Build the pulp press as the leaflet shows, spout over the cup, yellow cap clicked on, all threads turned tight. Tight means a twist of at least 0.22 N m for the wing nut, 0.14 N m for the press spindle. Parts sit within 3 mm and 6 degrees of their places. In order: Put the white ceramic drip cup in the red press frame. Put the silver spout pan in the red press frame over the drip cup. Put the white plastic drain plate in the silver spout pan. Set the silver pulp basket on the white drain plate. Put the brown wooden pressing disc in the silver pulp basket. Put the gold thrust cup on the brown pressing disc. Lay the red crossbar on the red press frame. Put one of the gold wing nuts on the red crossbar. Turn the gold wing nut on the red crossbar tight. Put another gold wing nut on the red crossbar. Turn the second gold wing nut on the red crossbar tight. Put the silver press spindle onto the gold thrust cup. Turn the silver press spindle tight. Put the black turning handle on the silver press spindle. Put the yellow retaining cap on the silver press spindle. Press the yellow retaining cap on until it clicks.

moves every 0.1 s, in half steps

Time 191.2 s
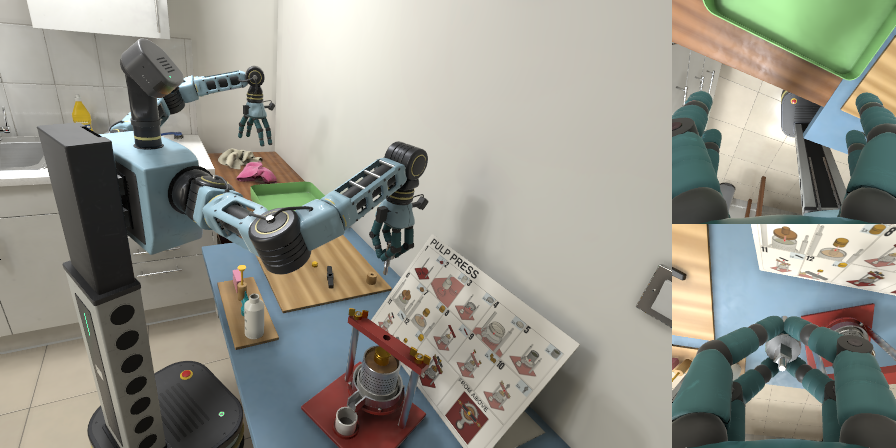C526 R540606434500600501562501421000t519493629i519508630m481506630r481493630e482582397 L432592607500600500575500434112t519566631i519434631m481434631r481566631e361558586

R480480318498422501500e403426445
R481486319498424501500e405414462
R480492322497428499500e420426475
R481496333499432498500e440454483
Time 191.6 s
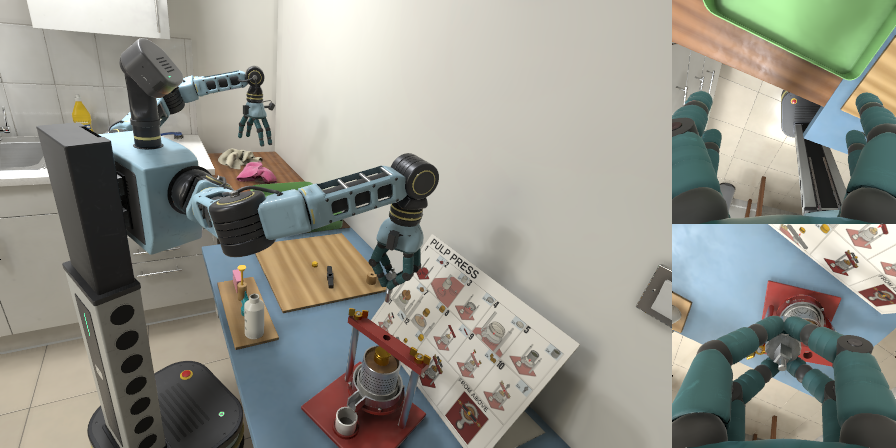C526 R538605406499600500588501452000t519493629i519508630m481506630r481493630e468570389 L432592607500600500575500434112t519566631i519434631m481434631r481566631e361558586

R486506364499446498500
R488520401499460498500
R491522442
R495516471497488499500
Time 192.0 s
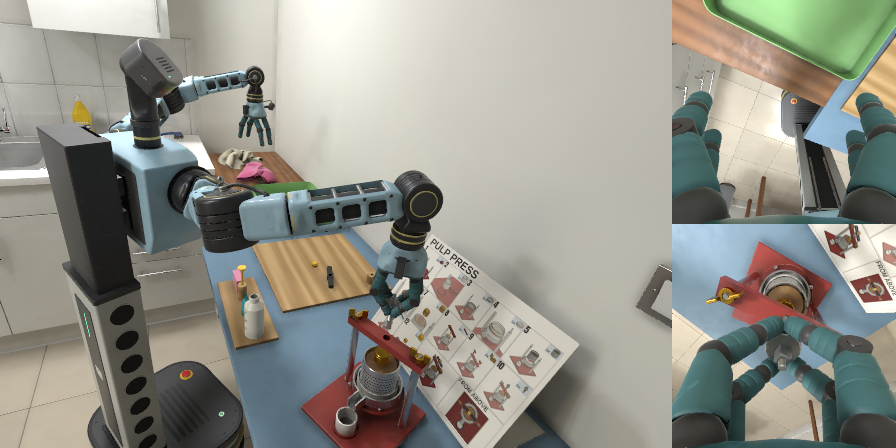C526 R537607391500600501596500470000t519493629i519508630m481506630r481493630e462568387 L432592607500600500575500434112t519566631i519434631m481434631r481566631e361558586

hold
R496502497
hold
hold
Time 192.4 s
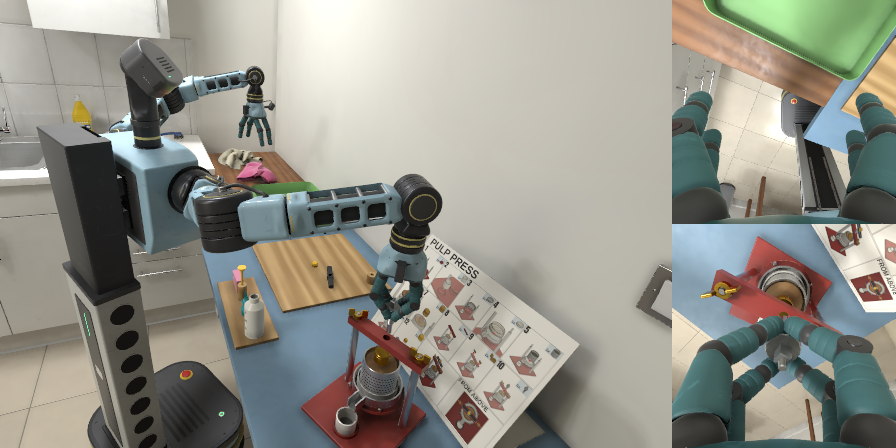C526 R537609390500600500596500472000t519493629i519508630m481506630r481493630e462568387 L432592607500600500575500434112t519566631i519434631m481434631r481566631e361558586

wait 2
R496498500
R493502499
R492506497
R494508496
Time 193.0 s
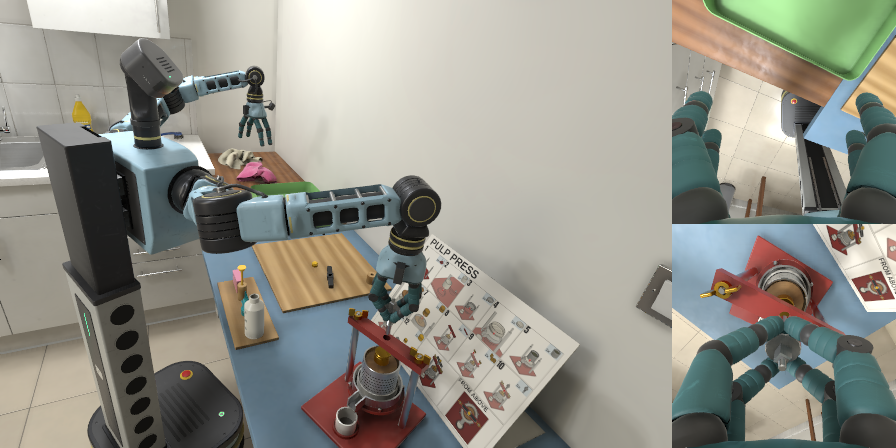C526 R537609390500600500596500472000t519493629i519508630m481506630r481493630e461569387 L432592607500600500575500434112t519566631i519434631m481434631r481566631e361558586

R495510498
R497510499
R496512502
R498512501
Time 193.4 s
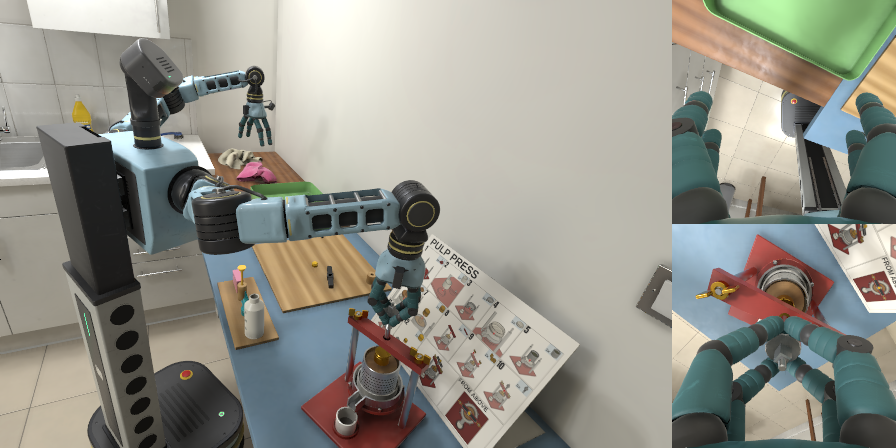C526 R537611389500600500596500472000t519493629i519508630m481506630r481493630e461569387 L432592607500600500575500434112t519566631i519434631m481434631r481566631e361558586

R496512502
R497512499
R496512500
R497512499
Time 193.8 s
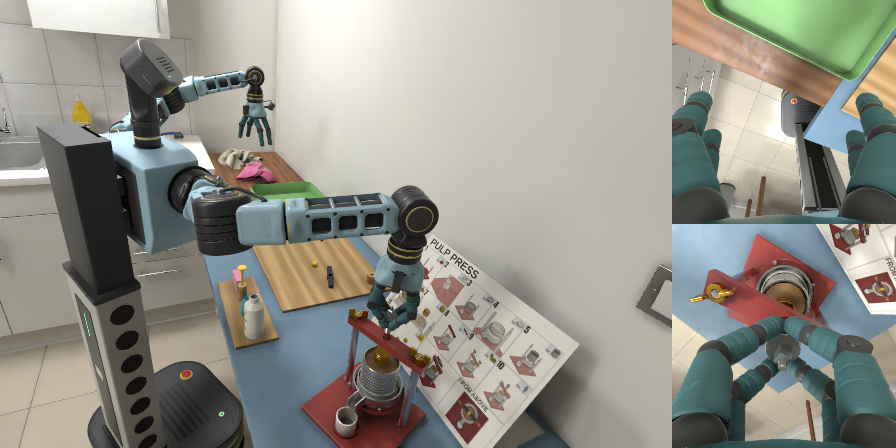C526 R537614389500600500596500472000t519493629i519508630m481506630r481493630e461569386 L432592607500600500575500434112t519566631i519434631m481434631r481566631e361558586

R496510500
R497510499
R496512500
R497512499
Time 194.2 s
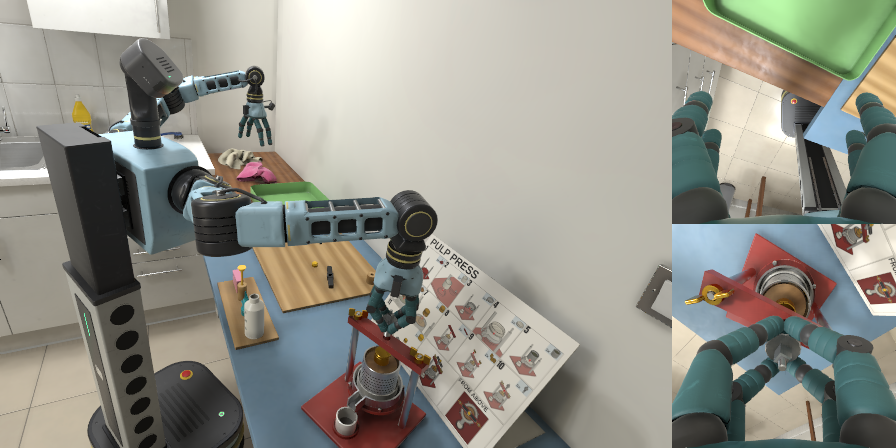C526 R537616389500600500596500472000t519493629i519508630m481506630r481493630e460570386 L432592607500600500575500434112t519566631i519434631m481434631r481566631e361558586

R496512500
R497512499
R496510500
hold
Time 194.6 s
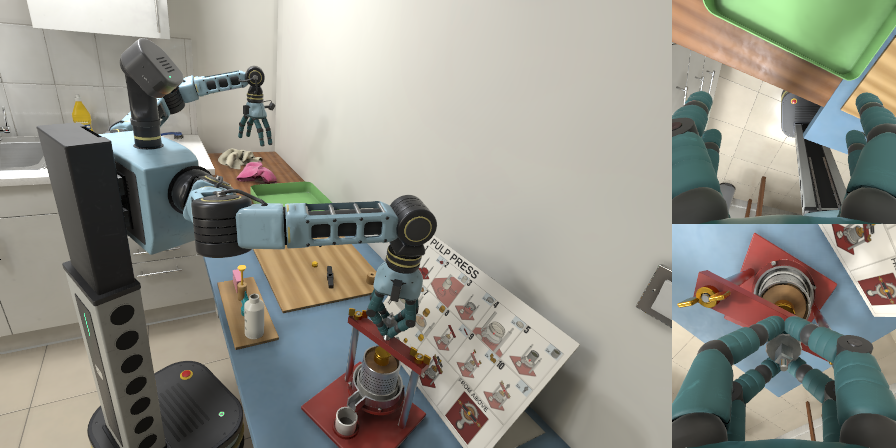C526 R537618389500600500596500472000t519493629i519508630m481506630r481494630e460570386 L432592607500600500575500434112t519566631i519434631m481434631r481566631e361558586

R496496500
hold
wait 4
R496498500500516500500
R494498501500534500500
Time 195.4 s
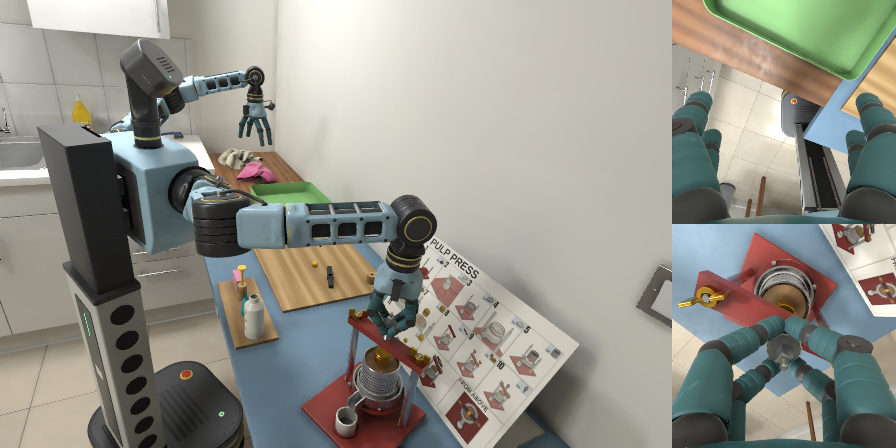C526 R537618389500600499596500472000t519493629i519508630m481506630r481494630e460570386 L432592607500600500575500434112t519566631i519434631m481434631r481566631e361558586

R494498501500564500500t499508496i500484492m500484491r500516492
R494498501500590500500
R494498501500616500500
R494498501499634498500t499507497i500485493m500485492r500515493
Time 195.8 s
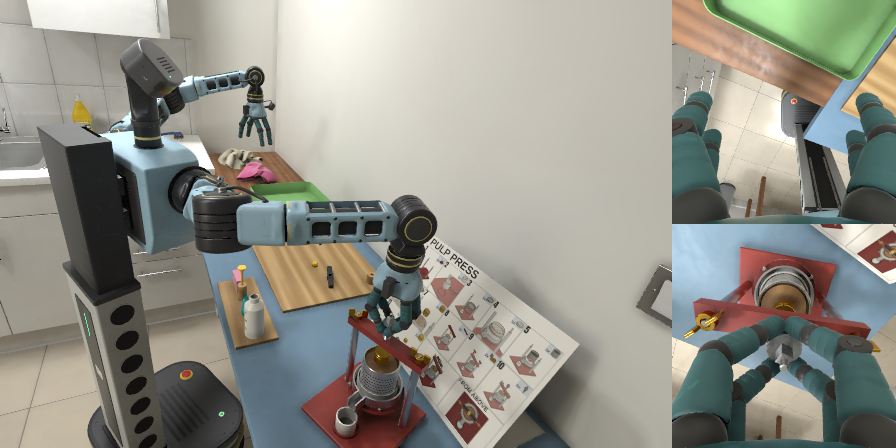C526 R537618389499600500577500436000t519493629i519508630m481506630r481494630e460568386 L432592607500600500575500434112t519566631i519434631m481434631r481566631e361558586

R494498501499644498500e502488504
R494498501499648498500
R494498501500650500500
R494498501500652500500
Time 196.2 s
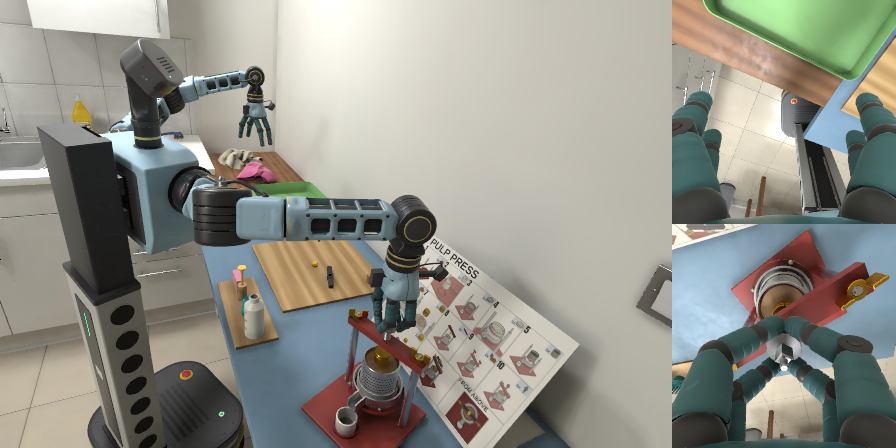C526 R537618389500600500521500402000t519493629i519508630m481506630r481494630e460566387 L432592607500600500575500434112t519566631i519434631m481434631r481566631e361558586

R495498503500652500500
R495498503499652498500
R495498503499652498500
R495498503500652500500e503480510
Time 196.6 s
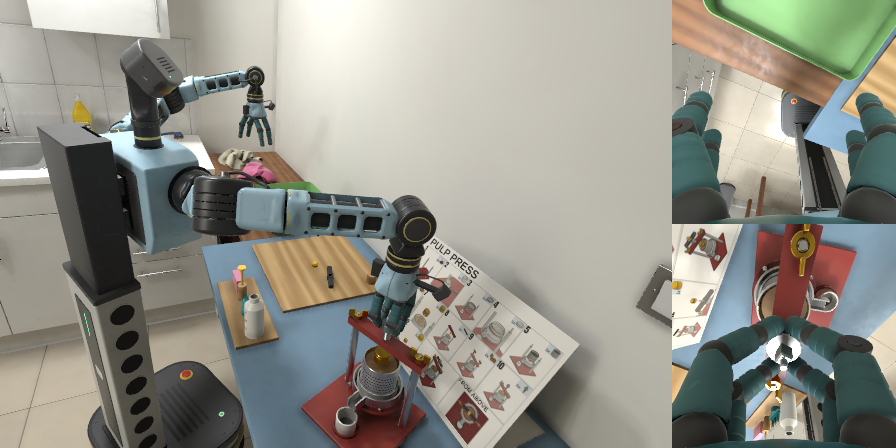C526 R537618389500600500436500423000t519493630i519508630m481506630r481494630e460562388 L432592607500600500575500434112t519566631i519434631m481434631r481566631e361558586

R495498503500652500500
R496498502500650500500
R496498502500650500500
R496498502500650500500
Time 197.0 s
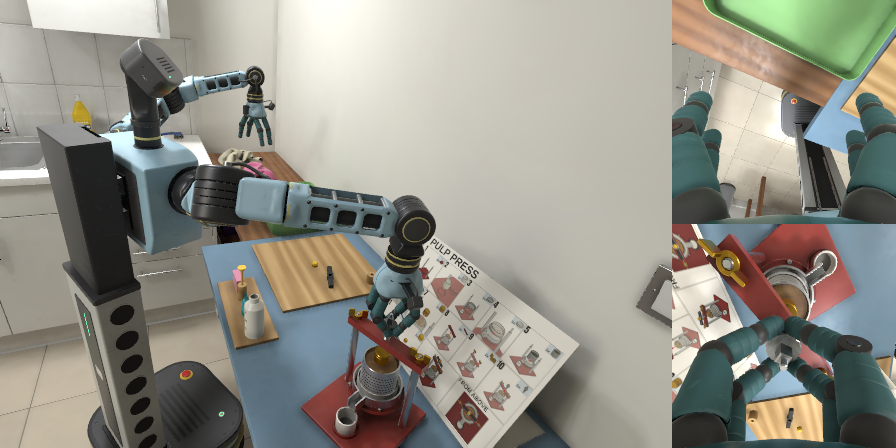C526 R537618389500600500400500492000t519493630i519508630m481506630r481493631e460559390 L432592607500600500575500434112t519566631i519434631m481434631r481566631e361558586

R496498502500652500500
R496498502500652500500e506474517
R496498500498652501500
R496498500500652500500
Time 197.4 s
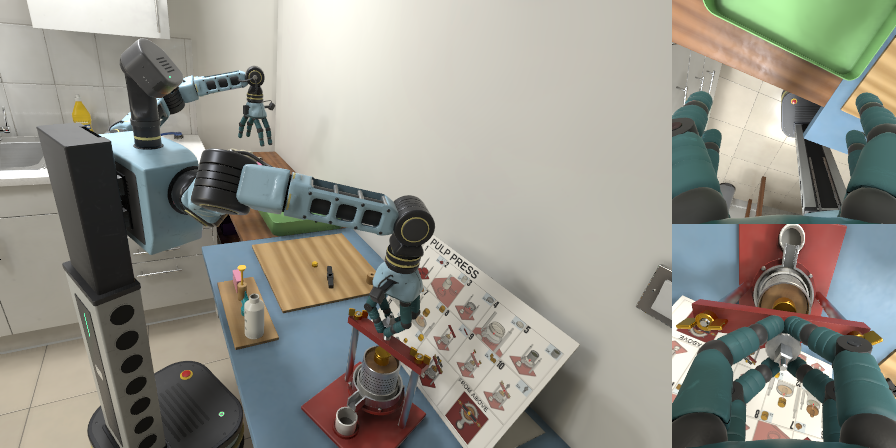C526 R537618389500600500419500558000t519493630i519508630m481506630r481493631e460554393 L432592607500600500575500434112t519566631i519434631m481434631r481566631e361558586

R496498500500650500500
R496498500500650500500
R496498500500650500500
R496498500500650500500
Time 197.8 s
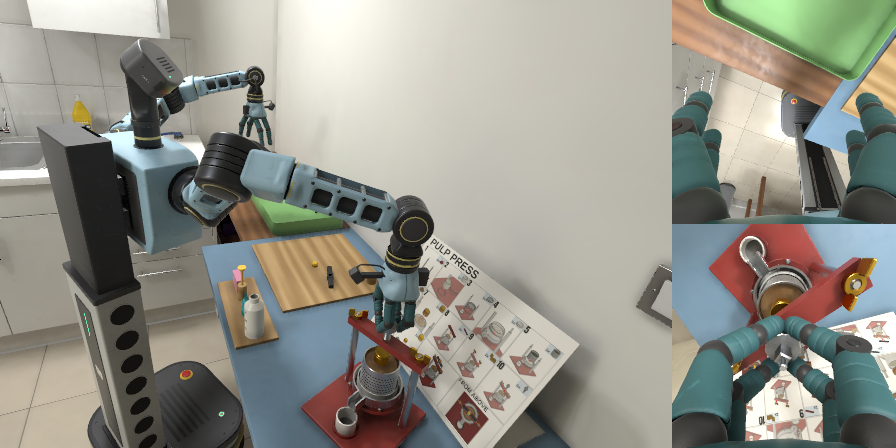C526 R537618389500600500495500600000t519493630i519507630m481506630r481493631e461549397 L432592607500600500575500434112t519566631i519434631m481434631r481566631e361558586

R496498500500652500500e513472531
R496498500500652500500
R496498500500652500500
R494498501500644500500
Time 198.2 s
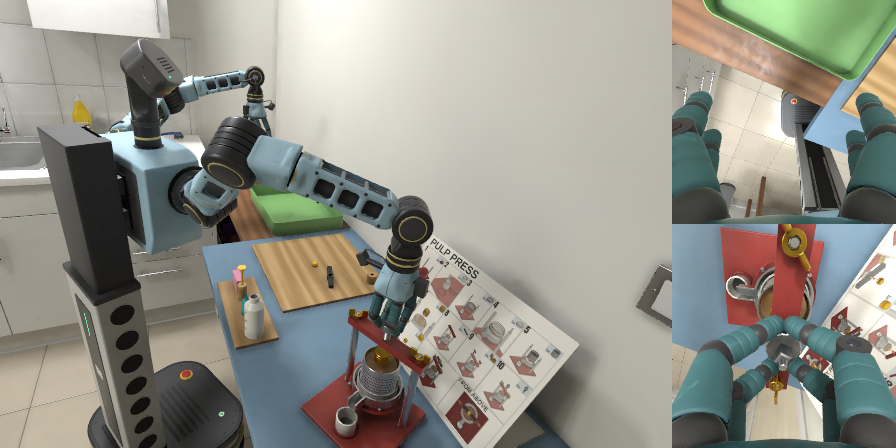C526 R537618389500600499569500573000t519493630i519507630m481506630r481494631e463544402 L432592607500600500575500434112t519566631i519434631m481434631r481566631e361558586

R494498501500606500500
R494496501502562499500
hold
hold
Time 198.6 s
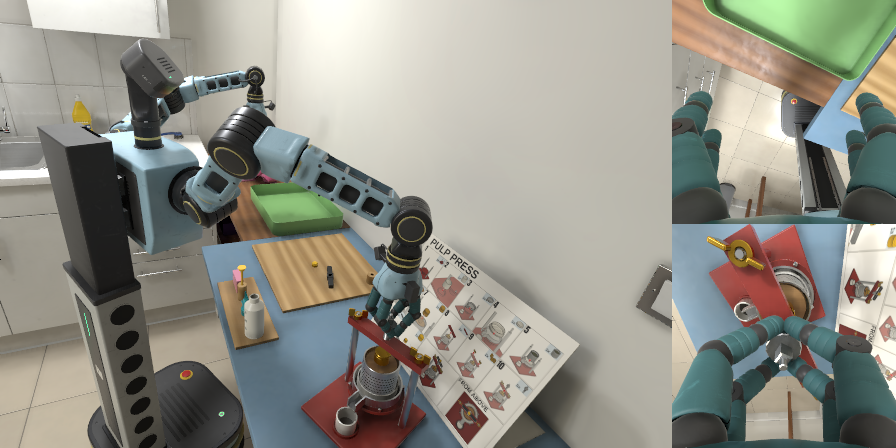C526 R537618389500600500593500536000t519493630i519508630m481506630r481494631e464542406 L432592607500600500575500434112t519566631i519434631m481434631r481566631e361558586

R494498501500502500500
hold
hold
R496496500
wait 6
